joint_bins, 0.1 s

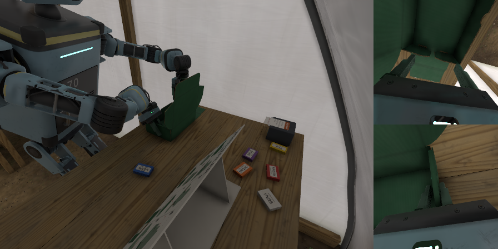R joints 88 -6 -105 93 38 -100 123, 415 65 31, 55 -21 -81, -34 -94 1, 21. L joints 82 51 -67 102 74 -95 -62, 484 285 111, 0 0 -100, -94 33 0, 97. Torso joints 461. Base. Camera 654 -601 544, -13 82 -56, 99 17 1

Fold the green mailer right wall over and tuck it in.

128 128 128 128 128 128 128 7 127 128 130 127 128 128 141 140 128 128 128 128
